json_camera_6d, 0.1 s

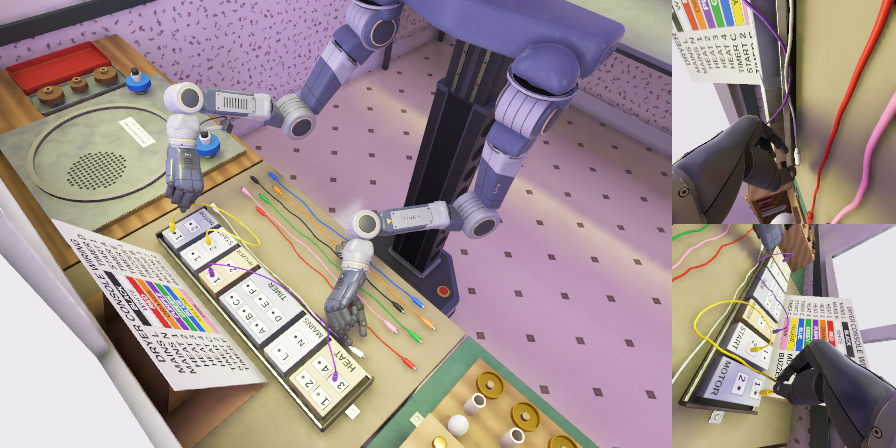R -352 -42 1011, -43 70 57, 46 71 -53, 0, tips 15 39 125, 16 53 126, 7 44 67, -10 41 59, -22 40 54. L 41 240 951, 40 92 4, 83 -38 41, 11, tips 15 -29 125, 15 -65 126, 7 -44 75, -10 -40 66, -21 -39 59. Base. Camera 920, 7 -62 -78
{"right": {"position": [-0.352, -0.042, 1.011], "rotation": [0.776, -0.032, 0.630, 0.460, 0.711, -0.532], "gripper": 0.000, "thumb": [0.015, 0.039, 0.125], "index": [0.016, 0.053, 0.126], "middle": [0.007, 0.044, 0.067], "ring": [-0.010, 0.041, 0.059], "little": [-0.022, 0.040, 0.054]}, "left": {"position": [0.041, 0.240, 0.951], "rotation": [-0.393, 0.134, 0.910, 0.828, -0.378, 0.414], "gripper": 0.011, "thumb": [0.015, -0.029, 0.125], "index": [0.015, -0.065, 0.126], "middle": [0.007, -0.044, 0.075], "ring": [-0.010, -0.040, 0.066], "little": [-0.021, -0.039, 0.059]}, "base": [0.000, 0.000, 0.000]}

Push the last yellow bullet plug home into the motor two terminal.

{"right": {"position": [-0.346, -0.039, 1.021], "rotation": [0.775, -0.034, 0.632, 0.463, 0.710, -0.531], "gripper": 0.000, "thumb": [0.015, 0.049, 0.122], "index": [0.017, 0.046, 0.123], "middle": [0.007, 0.044, 0.067], "ring": [-0.010, 0.041, 0.060], "little": [-0.021, 0.040, 0.055]}, "left": {"position": [0.041, 0.240, 0.951], "rotation": [-0.393, 0.134, 0.910, 0.828, -0.377, 0.414], "gripper": 0.011, "thumb": [0.014, -0.028, 0.124], "index": [0.015, -0.065, 0.126], "middle": [0.007, -0.044, 0.075], "ring": [-0.010, -0.040, 0.066], "little": [-0.021, -0.040, 0.059]}, "base": [0.000, 0.000, 0.000]}
